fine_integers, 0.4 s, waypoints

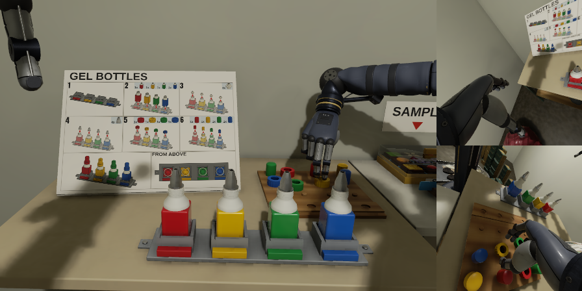R 503 -418 50, 0 0 -100, -24 97 0, 45, tips 15 17 124, 24 77 126, 7 77 125, -10 40 66, -22 39 59. L 523 227 323, 0 0 -100, -100 0 0, 96, tips 15 12 123, 21 -106 124, 4 -106 125, -13 -107 122, -28 -104 102. Base. Camera 201 323 351, 62 -72 -31, -75 -66 2
50319,-41770,4963,-3804,31180,-9,4455,1457,1742,12418,2355,7691,12552,651,7702,12534,-1016,4030,6572,-2155,3878,5920,52298,22667,32299,22211,-22213,0,9600,1511,1202,12308,2106,-10567,12423,400,-10620,12530,-1251,-10690,12154,-2811,-10438,10221,0,0,0

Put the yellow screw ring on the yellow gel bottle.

50292,-41766,2533,-3809,31163,-4,4438,1468,1722,12419,2352,7697,12550,648,7708,12531,-1021,4020,6573,-2125,3883,5924,52299,22664,32302,22213,-22214,0,9600,1511,1202,12308,2106,-10567,12423,400,-10620,12530,-1251,-10690,12154,-2811,-10438,10221,-3,0,-3
